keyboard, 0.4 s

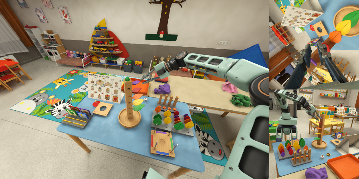R 68 376 554, -73 65 19, 53 73 -43, 20. Base. Camera 794, 0 64 77, 100 0 0

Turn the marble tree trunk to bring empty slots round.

> a5 f8 w3 k8 e9 l10 z39
